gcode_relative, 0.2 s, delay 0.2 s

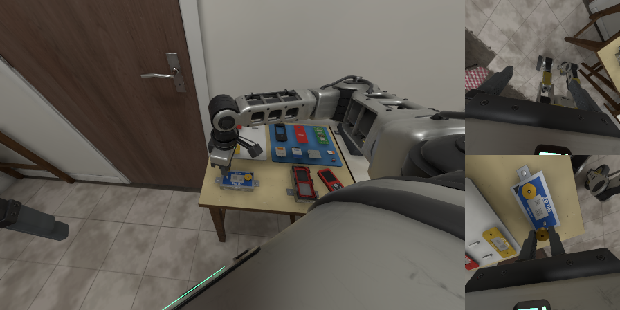R 357 -161 74, 0 0 -100, -70 71 0, 24. L 273 205 252, 0 0 -100, 0 -100 0, 110. Base. Head -30 51. Camera 106 -38 484, 55 -31 -78, -50 -87 0

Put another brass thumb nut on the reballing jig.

T1 G91 G1 X0.1 Y0.0 Z-3.8 A0.0 B0.0 C0.3 S16.7
